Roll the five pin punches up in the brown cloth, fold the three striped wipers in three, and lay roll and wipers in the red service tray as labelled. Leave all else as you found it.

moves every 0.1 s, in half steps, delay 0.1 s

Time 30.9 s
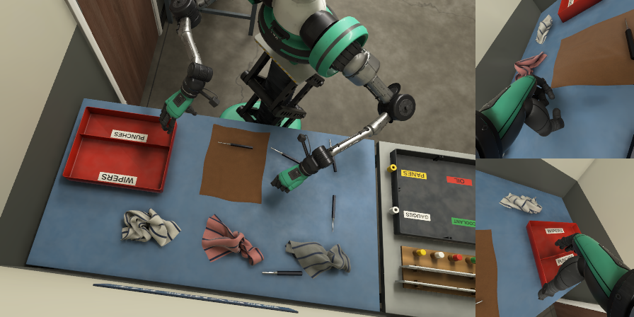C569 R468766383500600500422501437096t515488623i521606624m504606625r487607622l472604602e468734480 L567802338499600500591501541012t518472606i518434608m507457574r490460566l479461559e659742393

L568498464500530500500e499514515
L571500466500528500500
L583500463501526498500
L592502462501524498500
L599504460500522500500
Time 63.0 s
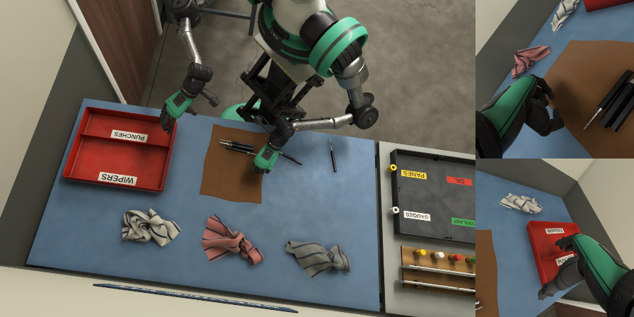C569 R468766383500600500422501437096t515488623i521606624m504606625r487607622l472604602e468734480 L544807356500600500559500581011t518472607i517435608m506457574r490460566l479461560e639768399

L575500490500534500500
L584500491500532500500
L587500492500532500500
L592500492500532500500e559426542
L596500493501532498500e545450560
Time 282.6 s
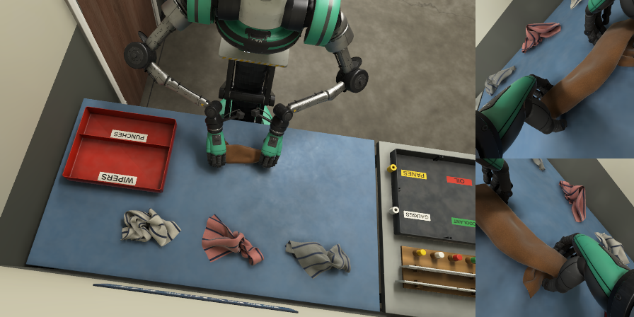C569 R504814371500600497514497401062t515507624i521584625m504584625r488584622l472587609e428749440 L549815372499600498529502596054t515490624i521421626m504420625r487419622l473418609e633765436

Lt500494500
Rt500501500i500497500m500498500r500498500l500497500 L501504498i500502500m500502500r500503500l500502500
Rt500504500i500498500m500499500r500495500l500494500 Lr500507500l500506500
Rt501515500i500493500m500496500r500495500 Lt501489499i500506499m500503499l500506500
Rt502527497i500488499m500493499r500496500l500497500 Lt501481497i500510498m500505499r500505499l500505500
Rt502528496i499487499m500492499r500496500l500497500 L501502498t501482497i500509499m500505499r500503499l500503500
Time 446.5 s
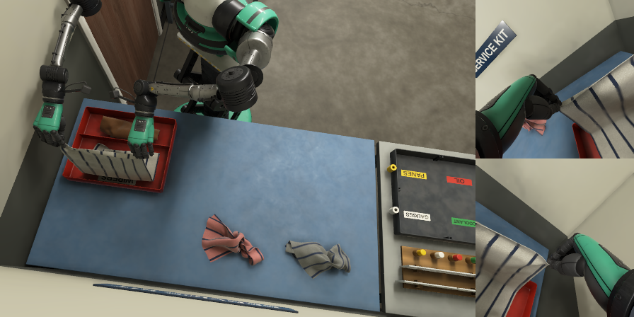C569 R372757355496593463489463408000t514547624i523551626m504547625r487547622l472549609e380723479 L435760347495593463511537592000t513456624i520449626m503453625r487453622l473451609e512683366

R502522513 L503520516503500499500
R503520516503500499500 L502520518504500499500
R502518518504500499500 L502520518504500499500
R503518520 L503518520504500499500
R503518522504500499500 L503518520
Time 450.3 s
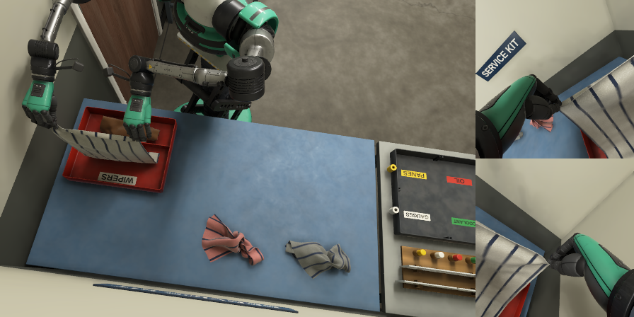C569 R372736362496594466489466407000t514547624i523551626m504547625r487547622l472549609e377714484 L436739355496594467511534594000t513456624i520449626m503453625r487453622l473451609e518674369

R503460520500498500500 L503462520
R503464520 L503464520
R503464520 L502464520
R503464520 L502466518
R502466520 L502464518e505482510
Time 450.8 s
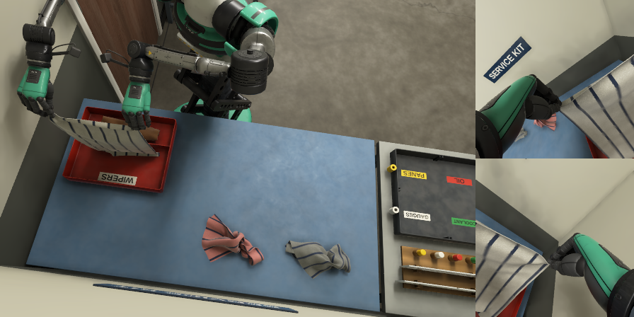C569 R373727367496594466490466407000t514547624i523551626m504547625r487547622l472549609e376710488 L436729360496594467511534594000t513456624i520449626m503453625r487453622l473451609e519671371

R503466520503500499500 L502466518503500499500e507480511
R503464522 L502464518
R504464525 L504466518503500499500
R504466525502500501500 L504468518
R504468525 L503468520502500501500
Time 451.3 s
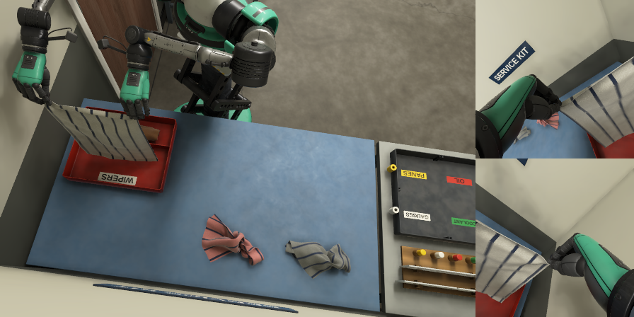C569 R374718373496594467489467406000t514547624i523551626m504547625r487547622l472549609e375707491 L437720364497595468511532594000t513456624i520449626m503453625r487453622l473451609e520667374

R503472527504500499500 L503470522
R503474529e498482516 L503474522504500499500
R504474531504500499500 L503476522
R506478532504500499500 L504478525504500499500
R505480534504500499500 L503480527504500499500
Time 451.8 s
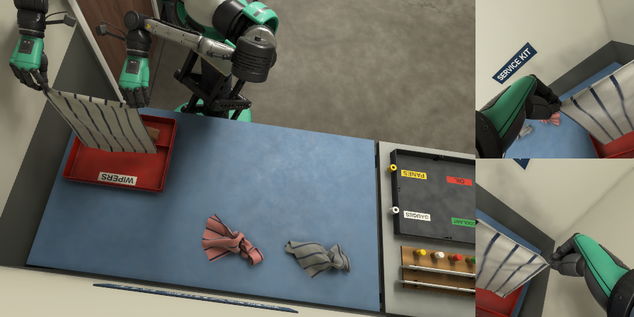C569 R374710380496595470489469405000t514547624i523551626m504547625r487547622l472549609e374703496 L437713370497595470511530595000t513456624i520449626m503453625r487453622l473451609e521664376

R503484533504500499500 L503484527506500500500e502478518
R503486533507500498500 L504486525504500499500e506470525
R503490527 L503490520504500499500e503478520
R504494518 L503494516
hold
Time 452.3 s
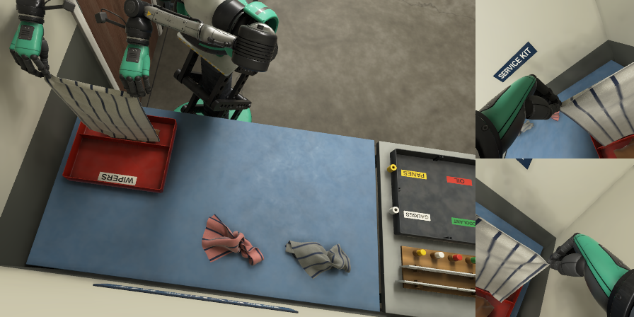C569 R376706389497596474489474404000t514547624i523551626m504547625r487547622l472549609e374702501 L438709377497597474511526596000t513456624i520449626m503453625r487453622l473451609e521659380

hold
hold
hold
hold
hold
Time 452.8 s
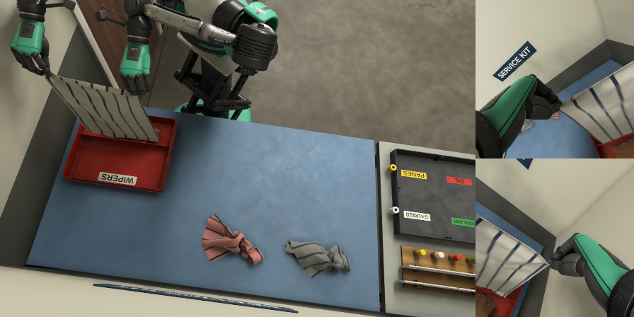C569 R376706389497597474489474404000t514547624i523551626m504547625r487547622l472549609e374702501 L438709377497597475511525596000t513456624i520449626m503453625r487453622l473451609e521659380

hold
hold
hold
hold
hold
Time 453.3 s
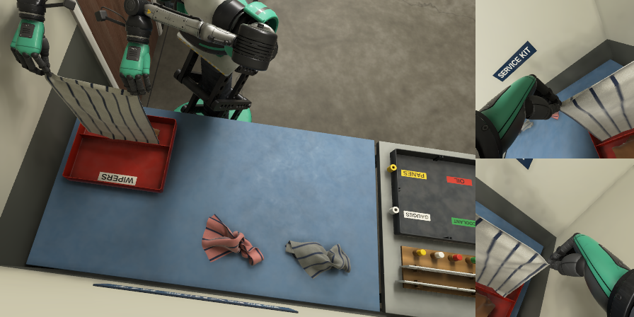C569 R376706389497597474489474404000t514547624i523551626m504547625r487547622l472549609e374702501 L438709377497597475511525596000t513456624i520449626m503453625r487453622l473451609e521659380

hold
hold
hold
hold
hold
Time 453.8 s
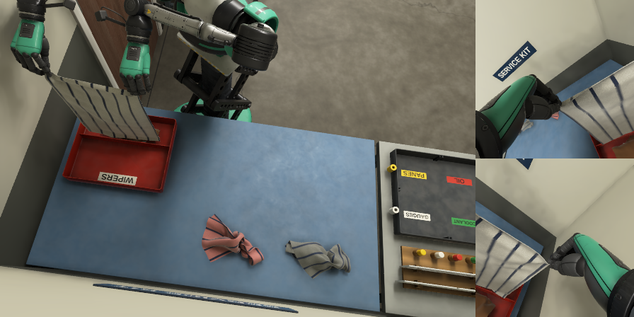C569 R376706389497597474489474404000t514547624i523551626m504547625r487547622l472549609e374702501 L438709377497597475511525596000t513456624i520449626m503453625r487453622l473451609e521659380

hold
hold
hold
hold
hold
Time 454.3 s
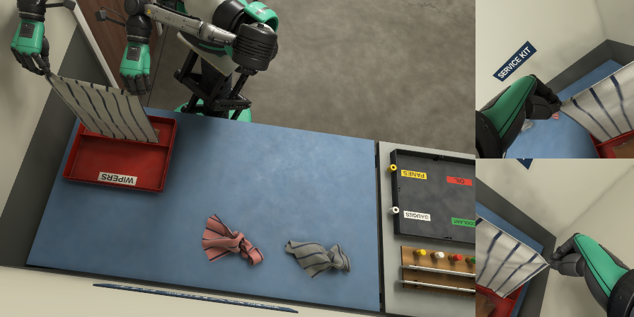C569 R376706389497597474489474404000t514547624i523551626m504547625r487547622l472549609e374702501 L438709377497597475511525596000t513456624i520449626m503453625r487453622l473451609e521659380

hold
hold
hold
hold
hold
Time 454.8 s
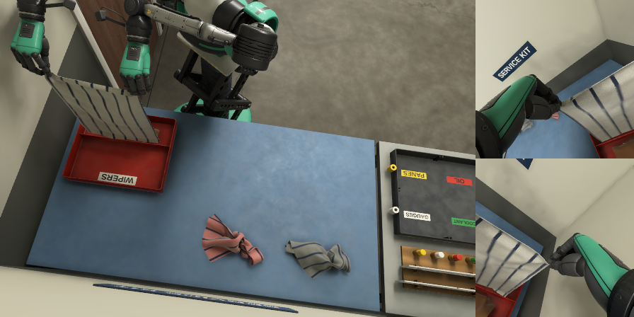C569 R376706389497597474489474404000t514547624i523551626m504547625r487547622l472549609e374702501 L438709377497597475511525596000t513456624i520449626m503453625r487453622l473451609e521659380

hold
hold
hold
hold
hold
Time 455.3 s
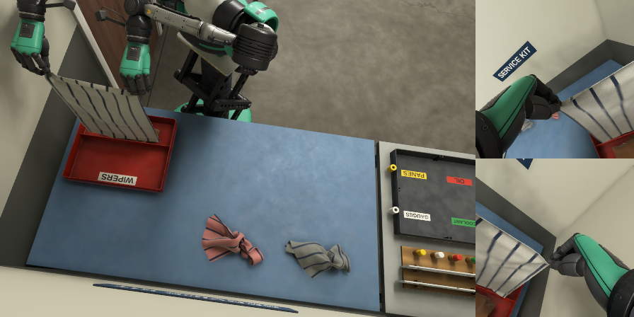C569 R376706389497597474489474404000t514547624i523551626m504547625r487547622l472549609e374702501 L438709377497597475511525596000t513456624i520449626m503453625r487453622l473451609e521659380

hold
hold
R501500504 L501500504
R501500509502500501500 L501502509
R502504518 L502504518503500499500
R503506522503500499500 L504506525
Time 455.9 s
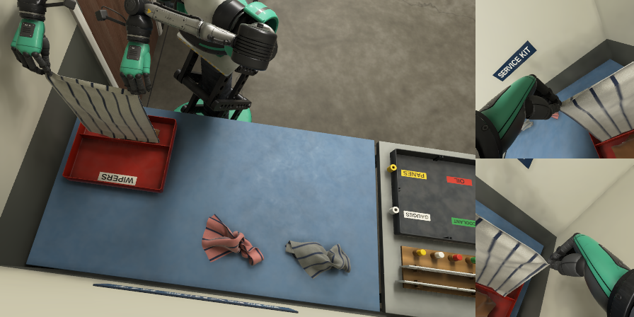C569 R376707390497597475489475404000t514547624i523551626m504547625r487547622l472549609e374702502 L438709378497597475511525596000t513456624i520449626m503453625r487453622l473451609e521659380

R503508522504500499500 L504508525503500499500
R502508518504500499500 L505510523503500499500
R502510513504500499500 L503512516504500499500
R500512511504500499500 L502512511504500499500
R500512506504500499500 L501512509504500499500
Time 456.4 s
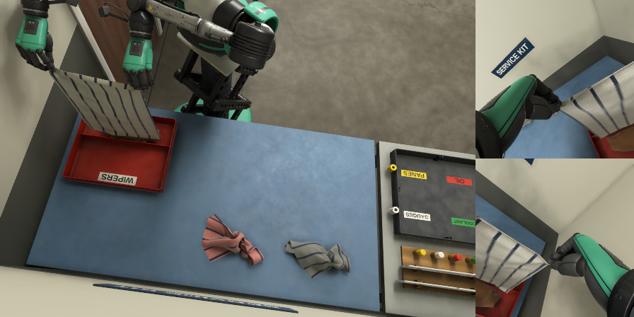C569 R376709395497597478489478403000t514547624i523551626m504547625r487547622l472549609e374703505 L439712384497597478511522597000t513455624i520449626m503453625r487453622l473451609e519659381

R501512503 L501512504
R501512498 L500512500
R500514494 L500514494
R500516487 L500514489
R499516485 L499516485498500499500
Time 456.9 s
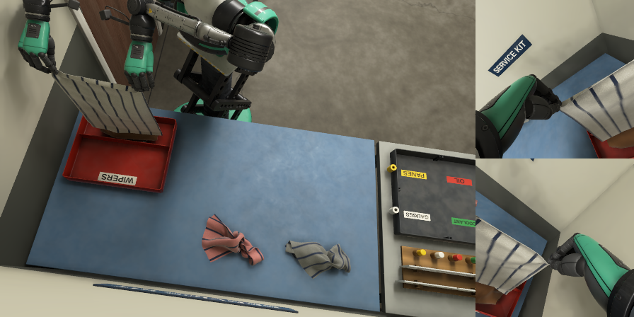C569 R376713395498598479489479403000t514547624i523551626m504547625r487547622l472549609e374704506 L439715384498598479511521597000t513455624i520449626m503453625r487453622l473451609e518660380

R498516482497500501500 L499516485
R496516482 L497516484
R498514482 L497514484497500501500
R497512484497500501500 L499512485
R500512483 L500510483e503502499
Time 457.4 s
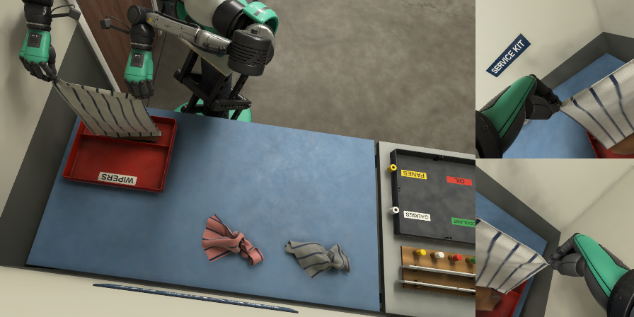C569 R376717390497598478489478403000t514547624i523551626m504547625r487547622l472549609e374705503 L439720380498597478511523597000t513455624i520449626m503453625r487453622l473451609e518662378

R500510483 L498510482498500499500e503500499
R498510482498500499500 L498508482497500501500
R496508482496500501500 L498508482497500501500
R498510482 L498508480497500501500
R498508482 L498510480
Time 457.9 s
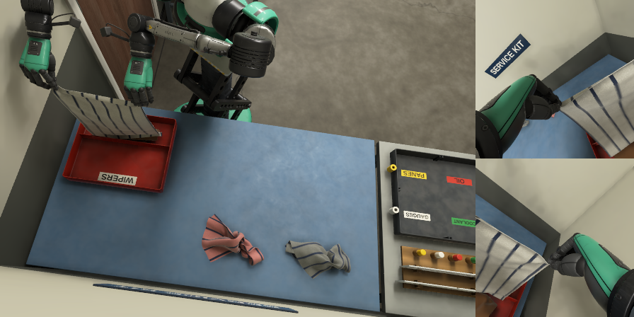C569 R375720385497597476489475404000t514547624i523551626m504547625r487547622l472549609e374707500 L438722375497597476511524596000t513455624i520449626m503453625r487453622l473451609e519663377

R498508482498500499500 L498510480498500499500
R498508480496500501500 L498508482496500501500
R498508480 L498506482
R498506482497502501500e501496490 L498506482496500501500
R498506482496502501500 L498506482
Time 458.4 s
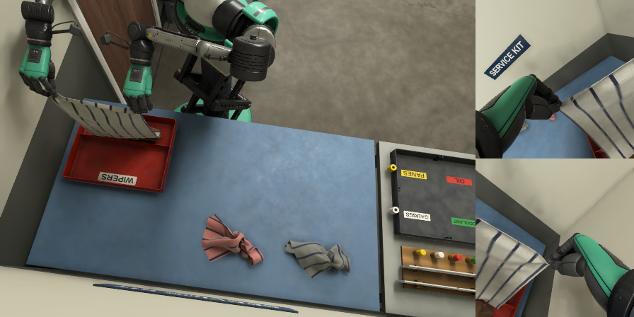C569 R375722380497596474489474404000t514547624i523551626m504547625r487547622l472549609e374708497 L438724370497596474511527596000t513456624i520449626m503453625r487453622l473451609e519664376

R498506480496500501500 L498506482
R498508480 L500508483497500501500
R497506480497500501500 L498506482496500501500
R496506482 L498506482
R500504483496500501500 L497504484497500501500
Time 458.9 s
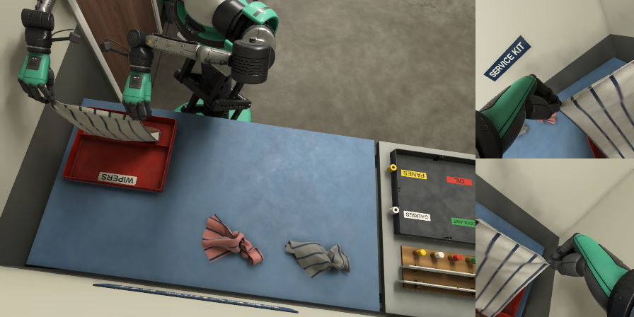C569 R374724375496596471489471405000t514547624i523551626m504547625r487547622l472549609e375708494 L437726365497596471511529595000t513456624i520449626m503453625r487453622l473451609e519665375

R498502487 L500502487497500501500
L501500492
R499500497
hold
hold
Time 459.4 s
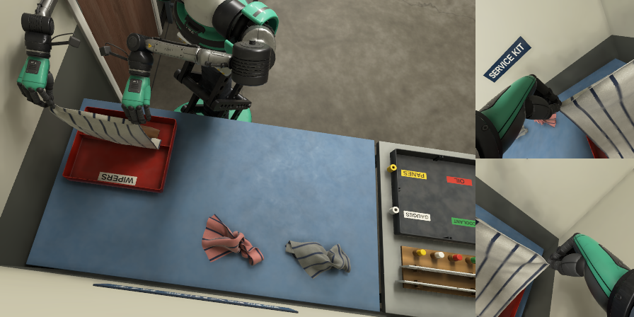C569 R374724373496595470489469405000t514547624i523551626m504547625r487547622l472549609e375709492 L437727363496595470511530595000t513456624i520449626m503453625r487453622l473451609e520666374

L500500500
hold
hold
hold
hold
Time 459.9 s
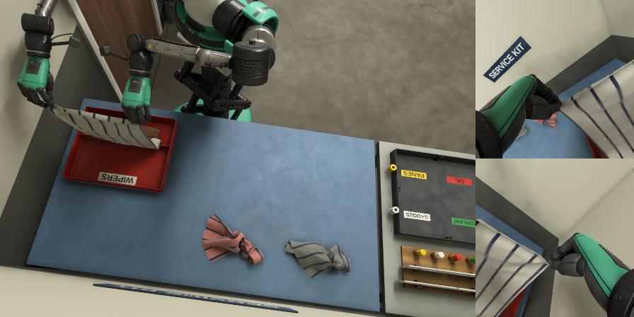C569 R374724373496595470489469405000t514547624i523551626m504547625r487547622l472549609e375709492 L437727363496595470511531595000t513456624i520449626m503453625r487453622l473451609e520666374

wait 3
R501498498 L501498498
R501498496 L501498496
R501500492 L501500492498500499500
R498500487 L500500489
R499502485498500499500 L498502489
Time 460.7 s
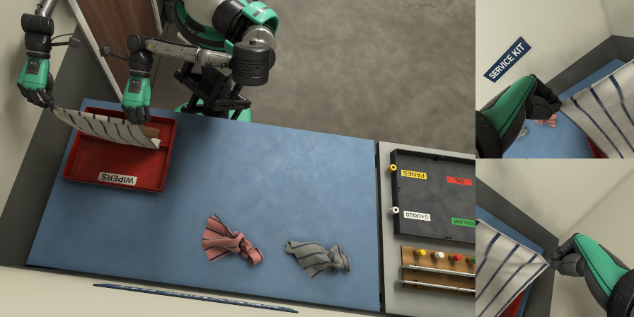C569 R374724372496595470489469405000t514547624i523551626m504547625r487547622l472549609e375709491 L437727362496595469511531594000t513456624i520449626m503453625r487453622l473451609e520666374

R499500485 L498500487
R499502485 L498502487
R499500485 L498500487497500501500
R498500487497500501500 L500502487e498496506
R498500487 L500502489e501496504
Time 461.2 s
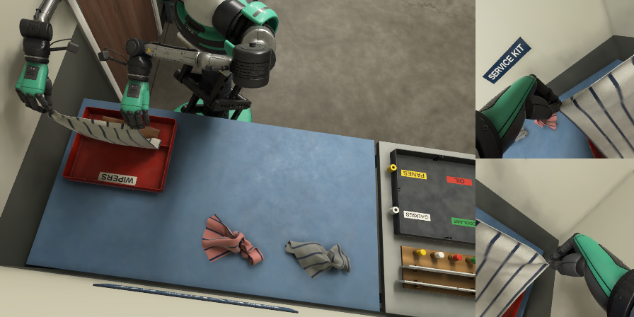C569 R373725367497595469489469406000t514547624i523551626m504547625r487547622l472549609e376709487 L436727358496595468511532594000t513456624i520449626m503453625r487453622l473451609e520667373

R498502487 L500502489
R498502487 L498502489498500499500
R499504485 L498504487
R499504485498500499500 L498504487
R498504487 L500504487
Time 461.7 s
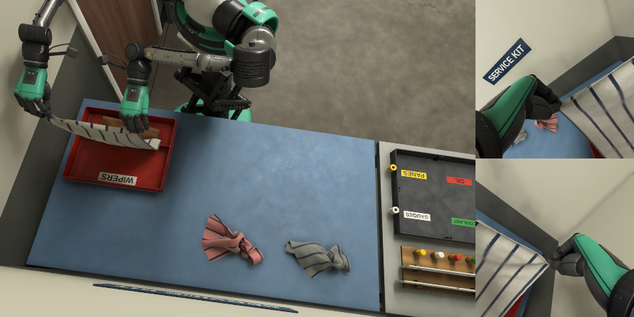C569 R373725364496595468489468406000t514547624i523551626m504547625r487547622l472549609e377709484 L436728355497594467511533594000t513456624i520449626m503453625r487453622l473451609e520667373

R498504487 L500504489
R500506487 L500506489497500501500
R498508487497500501500 L500506489
R498508487 L500508489
R498506489 L497506490
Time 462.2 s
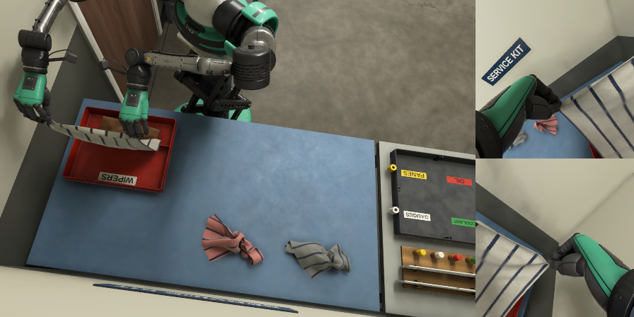C569 R372727360496594467489466406000t514547624i523551626m504547625r487547622l472549609e378710481 L436730352496594466511534593000t513456624i520449626m503453625r487453622l473451609e521668372

R499504491 L498506493
R499504496 L499502496
hold
hold
L502500501
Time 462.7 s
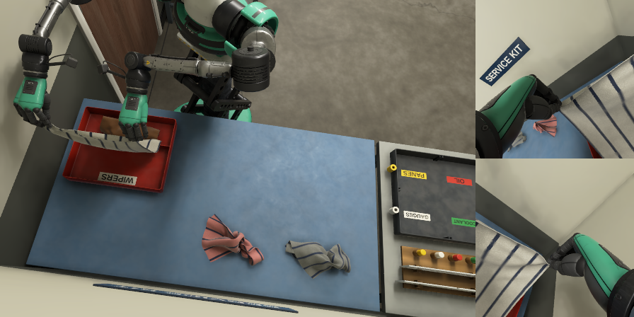C569 R372729358496594466489466407000t514547624i523551626m504547625r487547622l472549609e378711479 L435731350496594466511534593000t513456624i520449626m503453625r487453622l473451609e520669372

hold
hold
hold
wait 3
R500498500 L500494500
R500496500 L500490500
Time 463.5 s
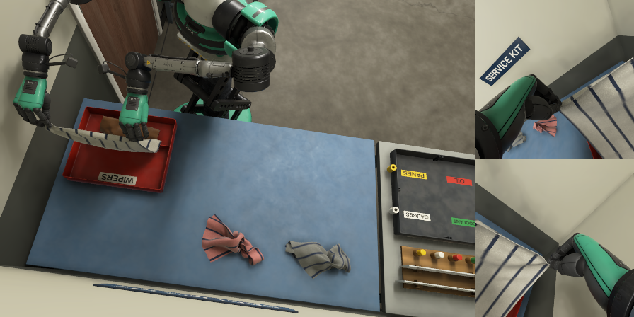C569 R372728358496594466489466407000t514547624i523551626m504547625r487547622l472549609e378711479 L435731350496594466511534593000t513456624i520449626m503453625r487453622l473451609e520669372

R501494498 L500482500
R501494498 L500478500
R501496496 L500480500
R499498496 L500486500
R500500494 L501494498
